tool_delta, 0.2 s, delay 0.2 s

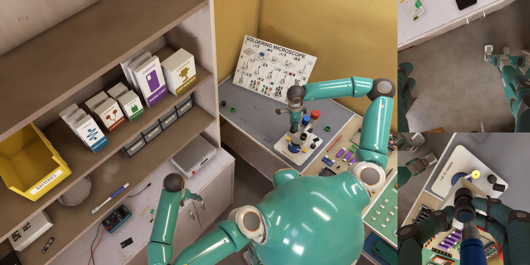R 352 1136 750, 17 99 -1, 12 -1 99, 18, tips 0 -18 145, 12 18 146, -12 16 146. L -168 1146 387, 0 100 0, 94 0 33, 126, tips 0 75 145, 12 -74 147, -12 -74 147. Base. Camera 1350, -8 84 54, 100 9 0

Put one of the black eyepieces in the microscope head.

R501500508500500500485t500515494i500489496m500488496
